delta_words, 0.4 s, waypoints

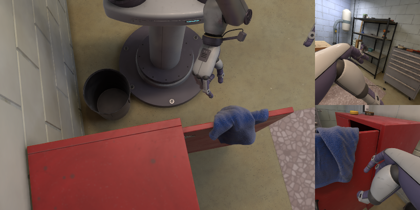R 194 1028 322, 34 85 -41, -64 -11 -76, 26, tips 16 17 137, 26 85 138, 6 36 98, -11 30 88. L 443 725 337, -2 60 -80, -92 31 26, 106, tips 17 12 136, 28 -115 137, 6 -116 138, -18 -116 134. Camera 1818, 0 97 24, 100 0 0

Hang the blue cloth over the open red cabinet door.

R left 39 up 27 away 46 tipaway 3 tipleft 2 close 1t500500500i500500500m500500500r500500500 L right 0
